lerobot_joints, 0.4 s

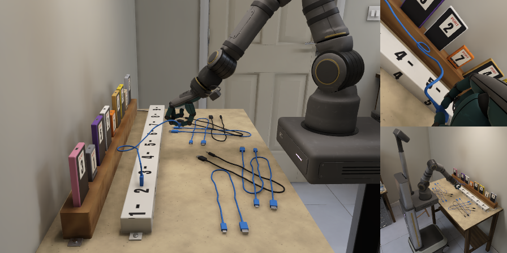R joints 52 20 44 131 63 -15 -74, 470 -64 908, 4 -7 -100, 99 -15 5, 1, tips 15 30 90, 16 50 91, 5 37 52. Torso joints 564. Base. Camera 484 907 1243, -4 -94 -33, -100 4 1
{"j1.pos": 51.6, "j2.pos": 20.0, "j3.pos": 44.5, "j4.pos": 131.4, "j5.pos": 62.9, "j6.pos": -15.2, "j7.pos": -73.6, "grip.pos": 2, "thumb_x.pos": 14.7, "thumb_y.pos": 29.7, "thumb_z.pos": 90.4, "index_x.pos": 15.9, "index_y.pos": 50.0, "index_z.pos": 91.2, "middle_x.pos": 5.4, "middle_y.pos": 37.4, "middle_z.pos": 52.5, "t1.pos": 563.8, "forward.pos": 0.0, "left.pos": 0.0, "turn_left.pos": 0.0}

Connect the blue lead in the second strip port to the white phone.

{"j1.pos": 46.2, "j2.pos": 15.0, "j3.pos": 49.3, "j4.pos": 129.5, "j5.pos": 82.1, "j6.pos": -30.5, "j7.pos": -55.0, "grip.pos": 0, "thumb_x.pos": 15.8, "thumb_y.pos": 39.4, "thumb_z.pos": 85.9, "index_x.pos": 17.3, "index_y.pos": 40.1, "index_z.pos": 85.7, "middle_x.pos": 5.4, "middle_y.pos": 37.4, "middle_z.pos": 52.4, "t1.pos": 563.1, "forward.pos": 0.0, "left.pos": -0.2, "turn_left.pos": 0.0}
